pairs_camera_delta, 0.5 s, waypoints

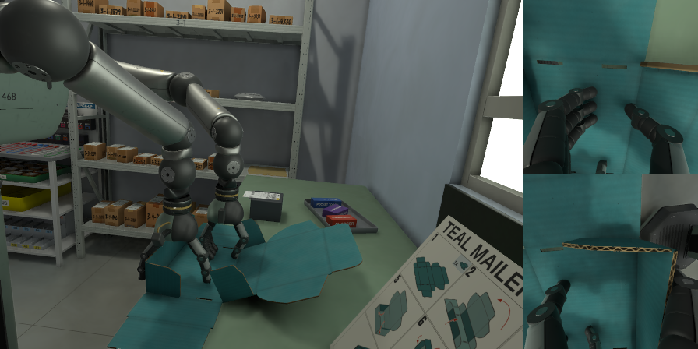R -193 221 728, -7 97 22, -99 -9 10, 122, tips 0 -70 145, 23 68 147, 0 69 147, -23 69 146. L -100 202 849, -8 97 22, 99 10 -10, 41, tips 0 30 145, 23 -28 146, 0 -28 147, -23 -27 146. Base. Camera 1218, 7 -97 -23

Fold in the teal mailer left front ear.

R: position x=-2 y=+13 z=+2 rotation rx=+0.1 ry=+0.0 rz=+0.3 grip=-2 thumb thumb_x=+0 thumb_y=+1 thumb_z=+0 index index_x=+0 index_y=+0 index_z=+0 middle middle_x=+0 middle_y=-1 middle_z=-1 ring ring_x=+0 ring_y=-1 ring_z=+0 | L: position x=-2 y=+10 z=+4 rotation rx=-0.1 ry=+0.0 rz=+0.0 grip=+1 thumb thumb_x=+0 thumb_y=+1 thumb_z=+0 index index_x=+0 index_y=-2 index_z=+2 middle middle_x=+0 middle_y=-2 middle_z=+0 ring ring_x=+0 ring_y=-1 ring_z=+0 | base forward=+0 left=+0 turn_left=+0.0
